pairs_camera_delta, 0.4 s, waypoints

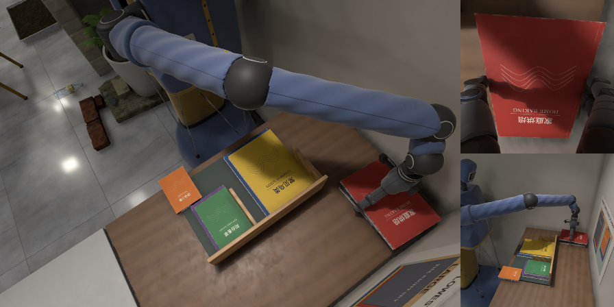R 501 129 927, 11 43 90, 88 -46 12, 152, tips 0 -100 171, 15 100 172, -15 100 172. Base. Camera 992, -10 -43 -90

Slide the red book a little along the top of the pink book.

position x=-5 y=-8 z=+5 thumb thumb_x=+0 thumb_y=+24 thumb_z=+9 index index_x=+0 index_y=-18 index_z=+7 middle middle_x=+0 middle_y=-18 middle_z=+7 | base forward=+0 left=+0 turn_left=+0.0
